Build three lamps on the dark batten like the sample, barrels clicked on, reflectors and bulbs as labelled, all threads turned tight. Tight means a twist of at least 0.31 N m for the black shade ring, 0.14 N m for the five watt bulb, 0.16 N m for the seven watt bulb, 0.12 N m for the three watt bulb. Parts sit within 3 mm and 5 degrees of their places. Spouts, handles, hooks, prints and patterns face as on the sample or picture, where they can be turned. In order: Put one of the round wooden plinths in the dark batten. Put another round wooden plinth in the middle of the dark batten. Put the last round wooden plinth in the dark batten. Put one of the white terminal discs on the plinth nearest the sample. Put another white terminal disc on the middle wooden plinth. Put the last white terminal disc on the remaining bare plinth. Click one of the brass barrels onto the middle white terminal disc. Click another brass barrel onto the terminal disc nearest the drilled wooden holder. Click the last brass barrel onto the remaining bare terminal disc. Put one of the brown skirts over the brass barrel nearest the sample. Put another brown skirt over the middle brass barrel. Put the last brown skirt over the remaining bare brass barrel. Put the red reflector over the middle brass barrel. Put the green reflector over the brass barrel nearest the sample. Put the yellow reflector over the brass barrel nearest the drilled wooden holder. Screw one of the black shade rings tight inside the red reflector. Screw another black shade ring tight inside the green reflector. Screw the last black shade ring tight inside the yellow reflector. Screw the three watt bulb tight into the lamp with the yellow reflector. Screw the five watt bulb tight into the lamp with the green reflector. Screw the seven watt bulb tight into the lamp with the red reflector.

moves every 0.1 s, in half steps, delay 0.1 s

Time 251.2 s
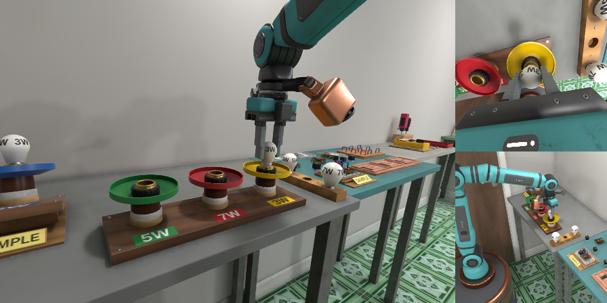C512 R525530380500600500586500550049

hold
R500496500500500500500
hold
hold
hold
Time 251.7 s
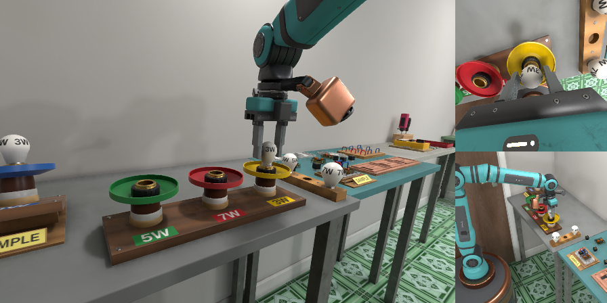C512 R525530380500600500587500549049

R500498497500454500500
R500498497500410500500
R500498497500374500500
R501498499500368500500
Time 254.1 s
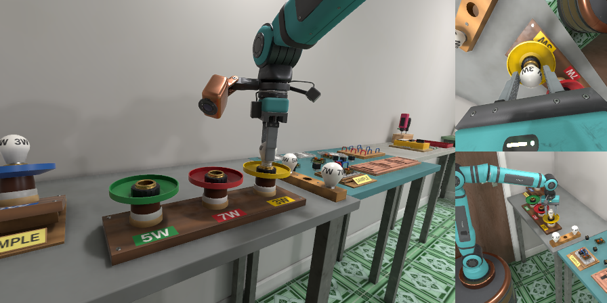C512 R525530380500600501520501402049

R500498497499366499500
R501498499499366499500
R501498499500366500500
R500498500500368500500
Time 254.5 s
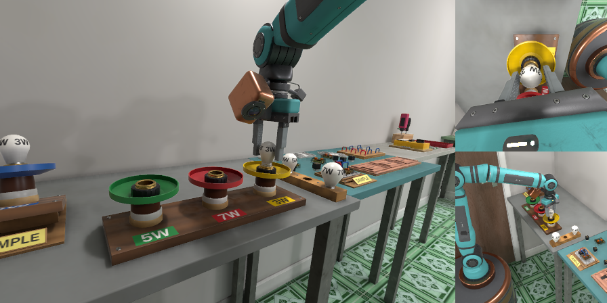C512 R525530380500600500579500439049

R500498497499382499500
R499498499499414499500
R500498497499450499486
R501498499500478500500
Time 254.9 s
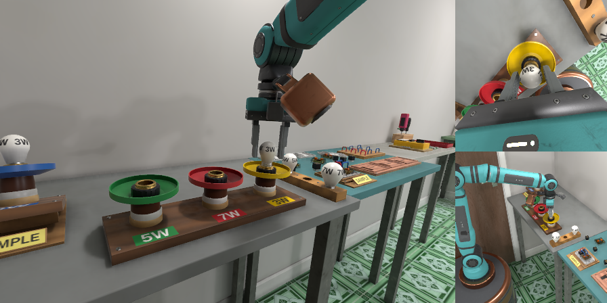C512 R525530380500600500599500511047

hold
hold
R499498499501500499496
hold
hold
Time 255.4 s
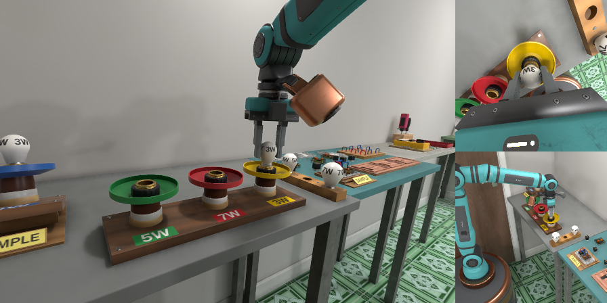C512 R525530380500600500599500517038

R500498497500546500500
R500498497500592500500
R500498497500628500500
R500498497500632500500
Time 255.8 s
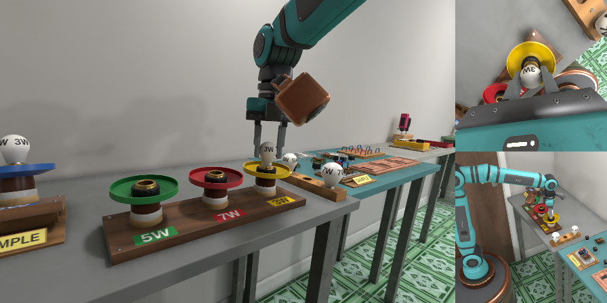C512 R525530380500600500597500474038

R500498497500632500500
R500498497500632500500
R500498497500634500500
R500498497500634500500
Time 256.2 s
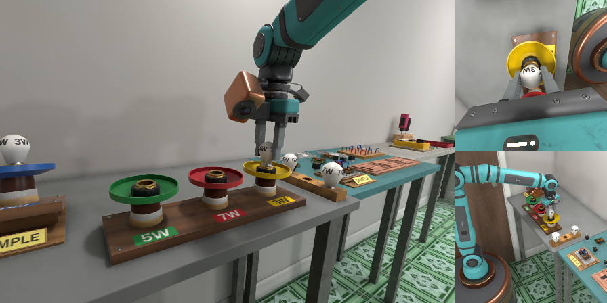C512 R525530380500600500548500412038

R500498497500634500500
R500498497501634499500
R500498497501634499500
R500498497500632500500
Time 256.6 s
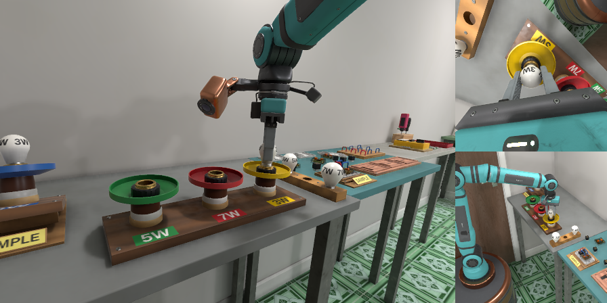C512 R525530380500600500468500405038

R500498497500632500500
R500498497500632500500
R500498497501634499500
R500498497501634499500
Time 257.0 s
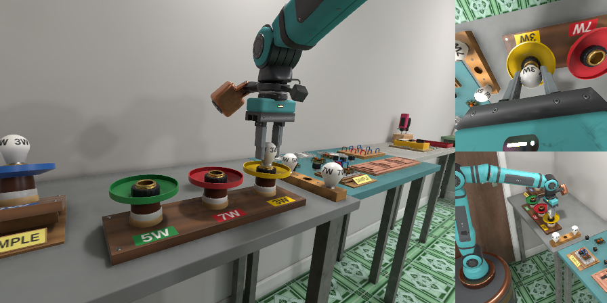C512 R525530380500600500409500458038

R500498497501634499500
R500498497501634499500
R500498497501634499500
R500498497501632499500
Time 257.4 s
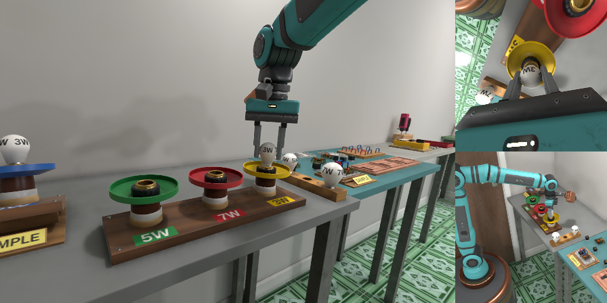C512 R525530380500600500407500537038

R500498497501632499500
R500498497501632499500
R500498497500634500500
R500498497500634500500
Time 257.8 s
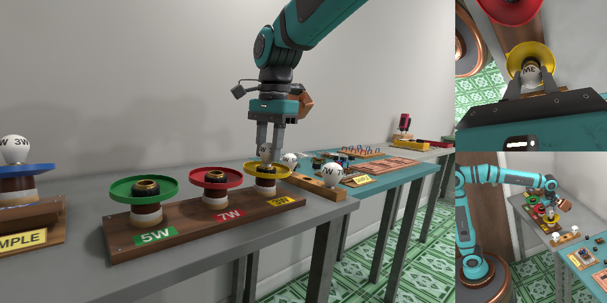C512 R525530380500600500463500593038

R500498497500634500500
R500498497500634500500
R500496497500634500500
R499496499500632500500
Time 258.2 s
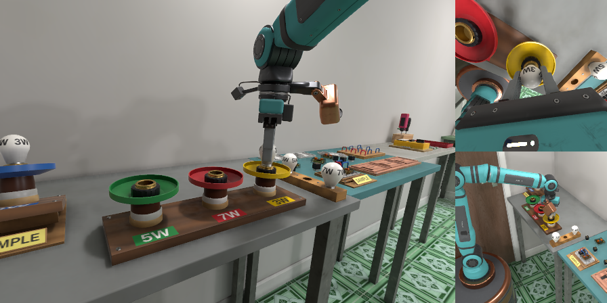C512 R525530380500600500543500590038

R499496499500618500500
R499496499500586500500
R499496499500550500510
R500496497500522500500
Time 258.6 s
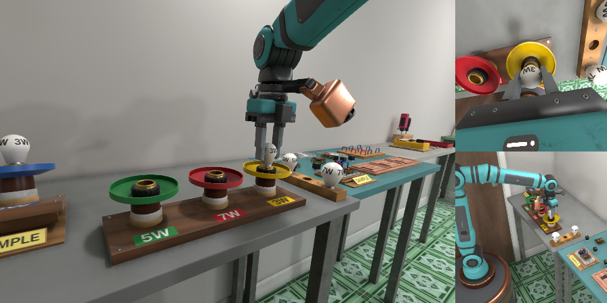C512 R525530380500600500586500552048

hold
R501498499
hold
hold
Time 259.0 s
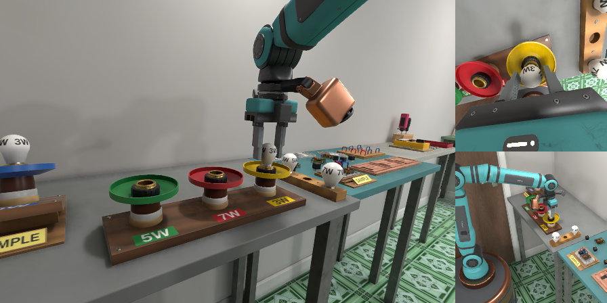C512 R525530380500600500587500549048

R500498497500454500500
R500498497500410500500
R500498497500374500500
R500498500500368500500
